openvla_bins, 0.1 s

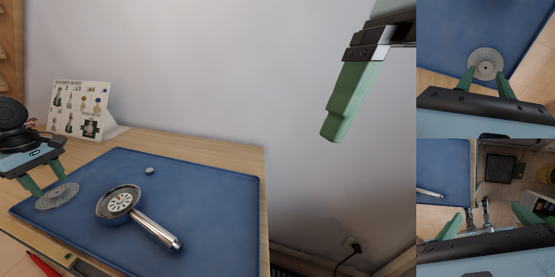R 192 -10 145, 0 88 48, 100 0 0, 110. L -436 126 383, -1 88 47, -17 46 -87, 47. Base. Camera 347, 0 -88 -48

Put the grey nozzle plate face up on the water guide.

128 128 128 128 128 128 255 128 132 130 128 128 128 110 128 128 128
